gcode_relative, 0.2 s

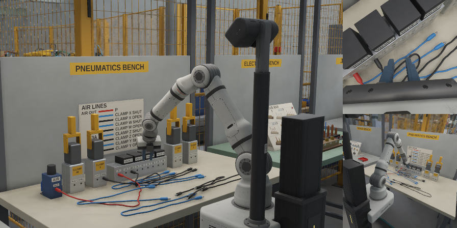R 674 40 112, 42 -24 -88, -49 -87 0, 24. Base. Camera -955 1321 633, 74 -65 -15, -66 -75 0

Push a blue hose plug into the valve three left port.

G91 G1 X-4.1 Y-14.5 Z0.0 A0.1 B0.0 C-8.4 S24.4
